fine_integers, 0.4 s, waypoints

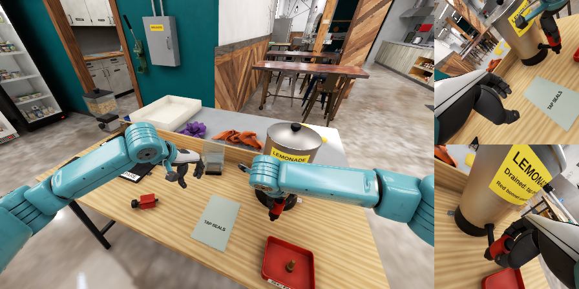R 509 -101 940, 0 1 -100, 61 -79 -1, 35, tips 14 21 124, 24 71 125, 6 72 125. L 488 182 1009, 0 1 -100, -90 43 0, 40, tips 15 -19 124, 24 -74 125, 7 -74 125. Base. Camera 144 19 1409, 80 18 -58, 22 -98 0
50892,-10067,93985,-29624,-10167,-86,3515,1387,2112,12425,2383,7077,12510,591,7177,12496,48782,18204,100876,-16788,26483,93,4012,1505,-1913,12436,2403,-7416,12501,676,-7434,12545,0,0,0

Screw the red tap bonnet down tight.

50824,-10122,94059,-31244,2604,22,2005,1698,4049,11999,2277,6319,12339,569,6210,12197,48807,18209,100903,-16788,26487,74,4038,1513,-1877,12431,2403,-7410,12504,670,-7492,12526,-3,3,0
